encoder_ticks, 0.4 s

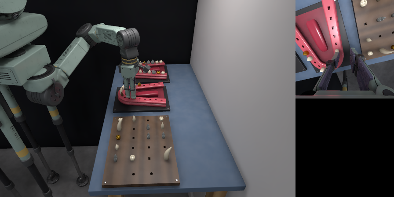R joints -78 112 66 117 60 99 -39, 591 84 89, 0 0 -100, -12 -99 0, 30. Torso joints 571. Camera 770 -622 584, -12 80 -59, 99 14 -1
1156,3321,2804,3383,2728,3177,1599,30,571

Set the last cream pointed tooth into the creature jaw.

1310,3317,2789,3405,2716,3178,1737,30,571
